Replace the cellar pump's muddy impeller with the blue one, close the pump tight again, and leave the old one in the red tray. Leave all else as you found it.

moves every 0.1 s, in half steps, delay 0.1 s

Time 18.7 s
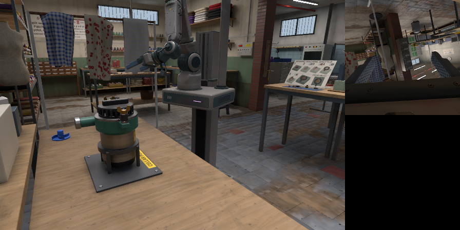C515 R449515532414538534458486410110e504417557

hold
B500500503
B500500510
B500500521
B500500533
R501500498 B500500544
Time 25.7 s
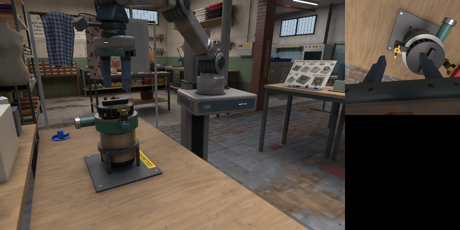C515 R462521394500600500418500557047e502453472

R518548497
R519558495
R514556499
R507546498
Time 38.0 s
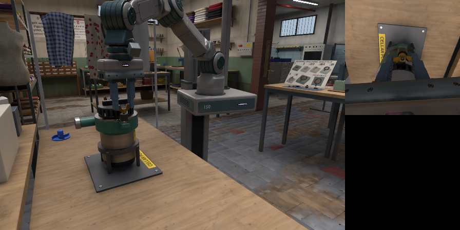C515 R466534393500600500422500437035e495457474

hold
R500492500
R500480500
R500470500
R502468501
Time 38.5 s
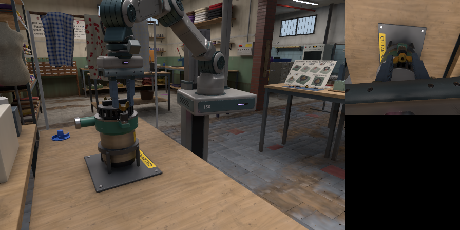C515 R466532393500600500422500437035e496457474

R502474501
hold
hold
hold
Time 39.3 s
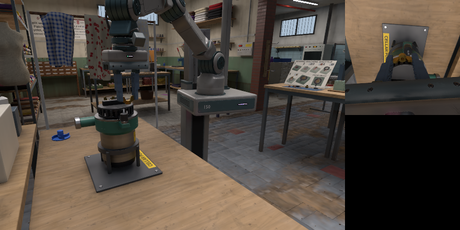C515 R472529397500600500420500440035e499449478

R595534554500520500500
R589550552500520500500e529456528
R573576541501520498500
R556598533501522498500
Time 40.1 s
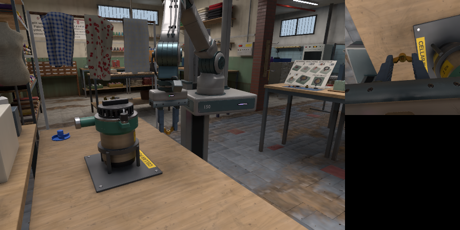C515 R498563412500600500406500466035e506445477

R532606518499518502500
R526592516499514502500
R515568510
R506546505500504500500
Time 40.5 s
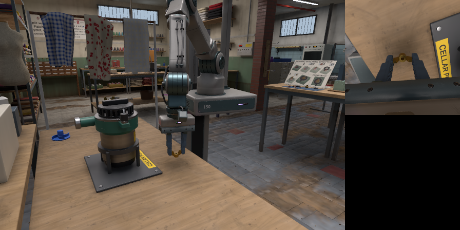C515 R504582415499600500403499476035e508453468

R502526501
R500516500
hold
hold
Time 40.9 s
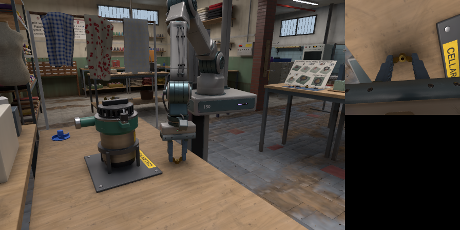C515 R504585416499600500403499477035e508455466

R500508500500500500513
hold
hold
hold
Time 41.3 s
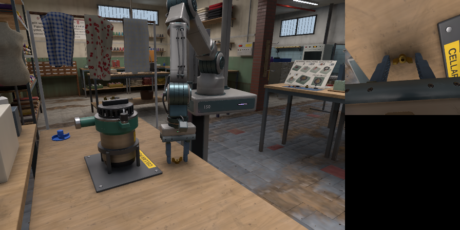C515 R504587416499600500403499477048e508456466

hold
hold
R500486500
R497470500500502500500
R486444504500508500500
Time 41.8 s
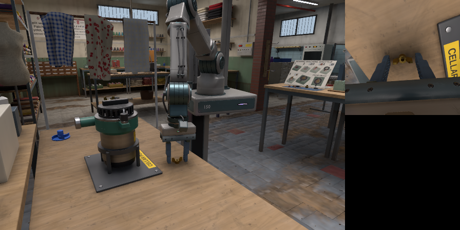C515 R504586416499600500403499477048e508455466

R474420507500514500500
R457398512498524499500e489444561
R447386514498530499482
R436380518500536500500
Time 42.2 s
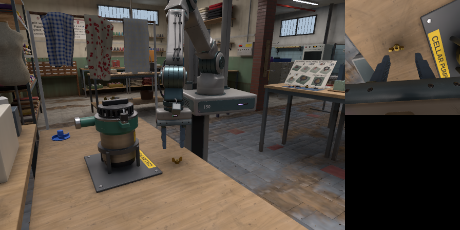C515 R499571417499600500401499486048e508446475

R438378516501536498500
R436380515501536498500
R435382517500536500500
R431390519500536500500
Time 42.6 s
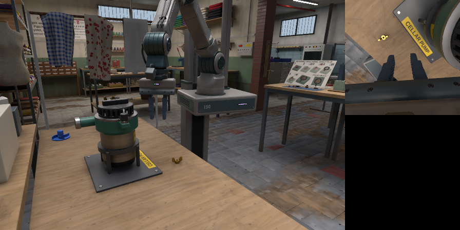C515 R486547420500600500401500511030e509435487

R425402519500536500500
R407432523500534500500
R392462526500534500500
R384494529501534498500e449528502
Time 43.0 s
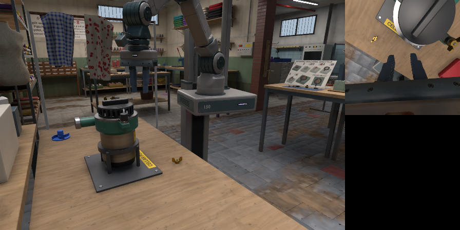C515 R471527424500600500406500535030e509431494

R386512529500532500500e444536499
R411522523500524500500
R445518514500516500500
R475510505
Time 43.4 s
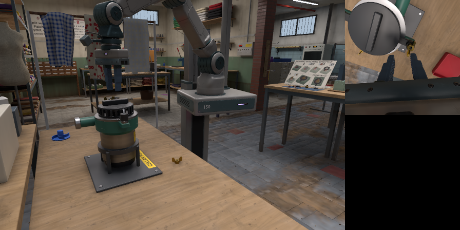C515 R449528429501600500416500554030e499437494

hold
hold
R502500501
hold
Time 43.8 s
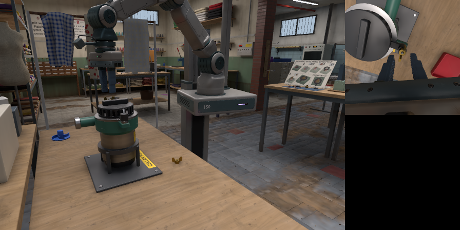C515 R445529430501600500418501557030e497439493

R500506500
R501514498
R501524498
R500532500
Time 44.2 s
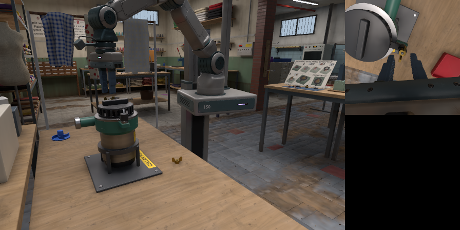C515 R446530430500600500418500557030e497439493

R500534500
R498528499
R500516500
hold
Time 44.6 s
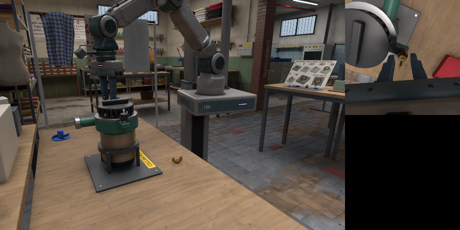C515 R446536429501600500418501557030e496441492

hold
hold
R500500500502500501470
hold
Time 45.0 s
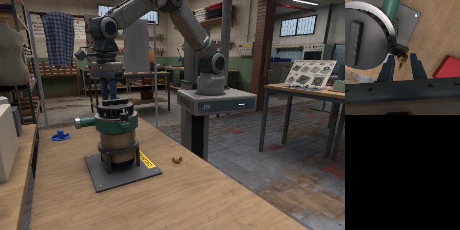C515 R445537430500600500418500557029e496441492

hold
hold
R500500500500486500500
R500500500500460500500
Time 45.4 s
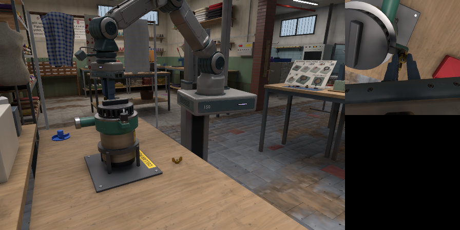C515 R445537430500600500418500557014e496442491

R500500500500430500500
R500502500500408500500
R500502500501400498500
R500502500501402498500e474508523
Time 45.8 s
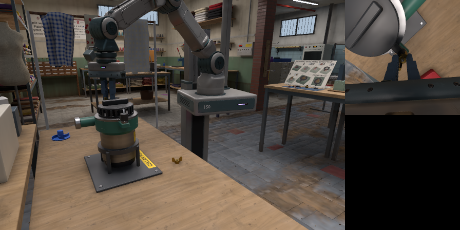C515 R445537430500600500400500509014e494442494

R500502500501420498500
R500502500500444500500
R500502500500470500516
R501502498500488500500
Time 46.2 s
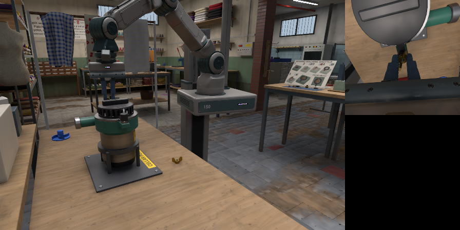C515 R445537430500600500409500459030e489443497

hold
hold
R502494501500500500500
R499484502
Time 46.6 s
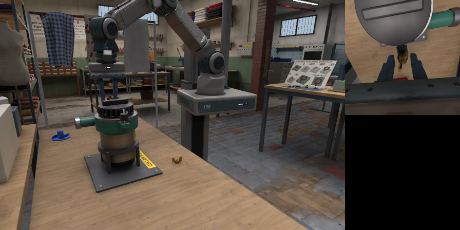C515 R446537429500600500409500458030e489443497

R500472500
R500462500
R490466500
R471480497
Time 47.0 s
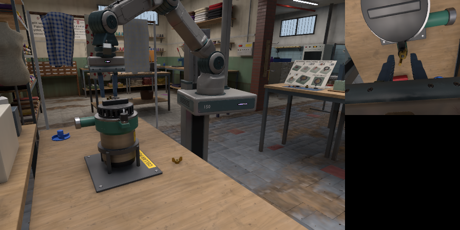C515 R445531429500600500409500457030e491442498

R464496497
R477502497
hold
hold
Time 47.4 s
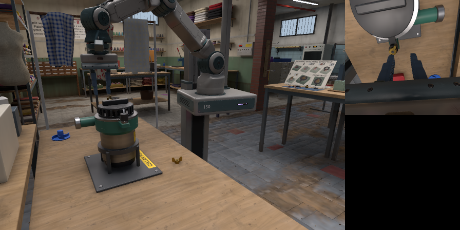C515 R440530429500600500409500458030e489444497

R500500500500500500470
R500500500
hold
hold
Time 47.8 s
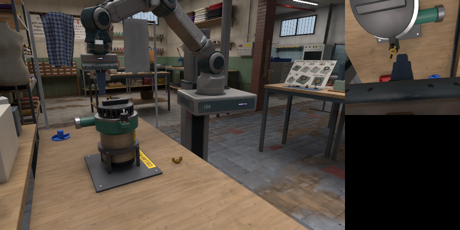C515 R440530429500600500409500458000e489444497

R500508500
R500520500
R500526500
hold
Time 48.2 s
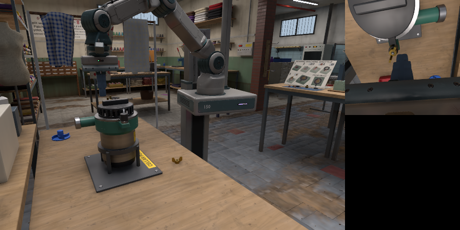C515 R440533429500600500409500458000e488445497

hold
hold
R507500485
R515500471500498500500
R535500469500496500500
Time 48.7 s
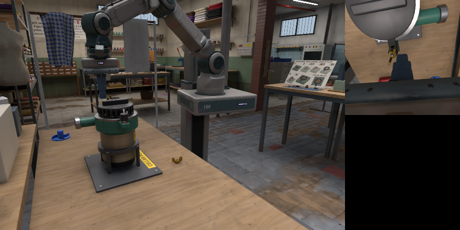C515 R440534428500600500409500458000e488445496

R548500485
R551498513500496500500
R542500537
R511498553500498500500
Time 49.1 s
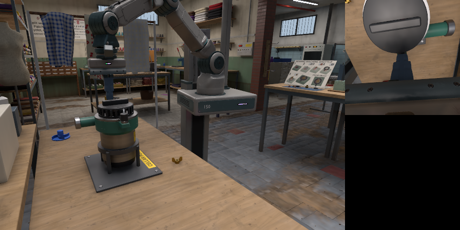C515 R449534425500600500410500455000e491443495

R484498554500498500500
R459500538500496500500
R446500513e470524509
R448502481500496500500e466538488
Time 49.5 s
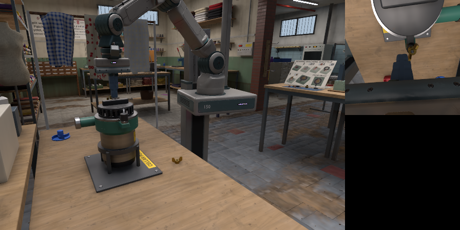C515 R448534435500600500411500453000e492439501

R463500457
R493500445500496500500
R523500446
R545500467500498500500
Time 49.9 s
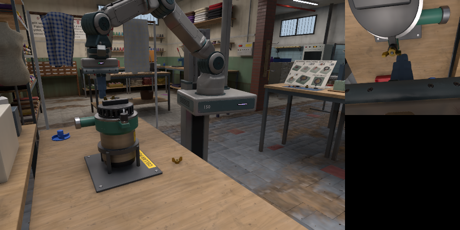C515 R440534428500600500413500452000e487446497

R556500491500496500500
R550498525
R533500548500496500500
R502498555
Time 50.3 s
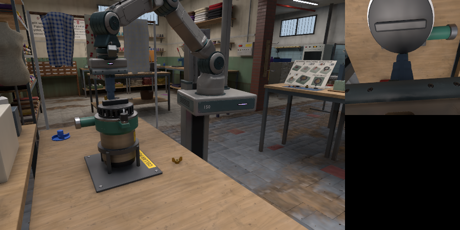C515 R450534426500600500414500449000e491443496

R474500551500498500500
R452500528500498500500
R443500503501496498500
R454500471
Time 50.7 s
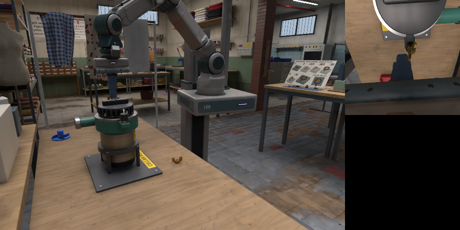C515 R446534435499600500415499448000e491439502

R472502452500496500500
R506500445
R531500453
R550498476499498502500
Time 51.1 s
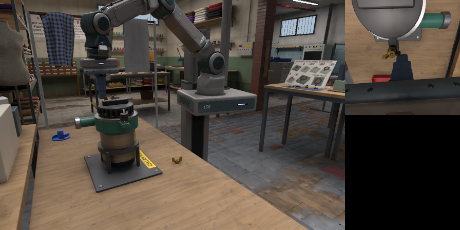C515 R441534426500600500416500446000e488446495

R554500503500496500500e520472514
R545498534500496500500
R522500552
R492500555500498500500
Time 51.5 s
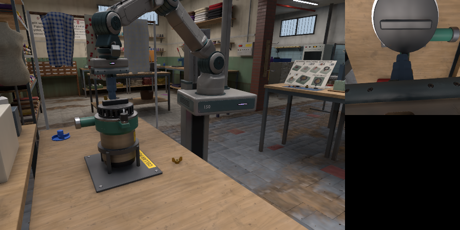C515 R451534428500600500417500444000e492440499

R466500545500496500500
R446500518
R445500492501496498500
R461500463
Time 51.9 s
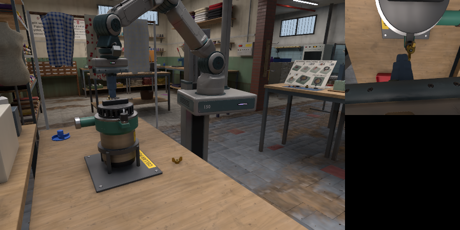C515 R445534435499600500418499442000e490440502

R482500446500496500500
R516500446
R541500459
R555500486499498502500
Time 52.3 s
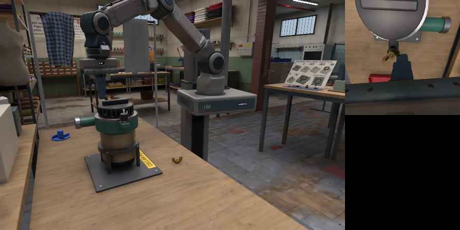C515 R441534426500600500420500440000e487447496

R553498514500496500500
R536498542500496500500
R512500556500496500500
R480500553e493488538
